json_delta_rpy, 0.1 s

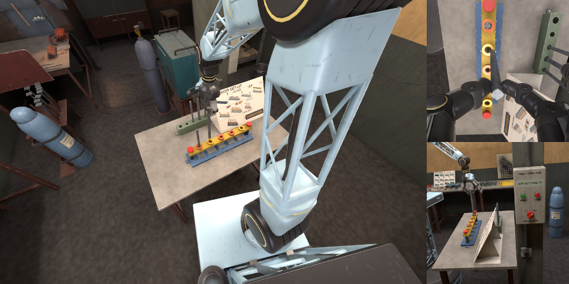R 598 93 374, 6 2 -100, 95 29 6, 10, tips 0 -20 175, 30 95 177, 0 13 178, -30 99 175. Camera 11 189 929, 57 -12 -82, -20 -98 0

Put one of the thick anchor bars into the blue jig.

{"arm": {"position": {"x": -1.2, "y": 0.1, "z": -0.5}, "grip": 0.00}}
